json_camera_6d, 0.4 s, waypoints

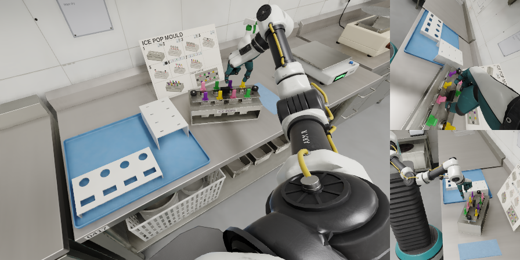R 162 -197 744, 1 56 83, -100 8 -5, 35, tips 15 13 125, 15 82 126, 6 43 74, -10 40 66, -21 39 59. Base. Head -37 49. Camera 1557, 0 -66 -75
{"arm": {"position": [0.162, -0.197, 0.744], "rotation": [0.096, 0.827, -0.554, -0.995, 0.083, -0.047], "gripper": 0.035, "thumb": [0.015, 0.013, 0.125], "index": [0.015, 0.082, 0.126], "middle": [0.006, 0.043, 0.074], "ring": [-0.010, 0.040, 0.066], "little": [-0.021, 0.039, 0.059]}, "base": [0.000, 0.000, 0.000], "head": [-0.643, 0.852]}

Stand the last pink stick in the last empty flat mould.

{"arm": {"position": [0.159, -0.226, 0.689], "rotation": [0.096, 0.825, -0.557, -0.995, 0.082, -0.050], "gripper": 0.043, "thumb": [0.015, 0.007, 0.124], "index": [0.014, 0.086, 0.125], "middle": [0.006, 0.043, 0.074], "ring": [-0.010, 0.041, 0.065], "little": [-0.021, 0.039, 0.059]}, "base": [0.000, 0.000, 0.000], "head": [-0.644, 0.851]}
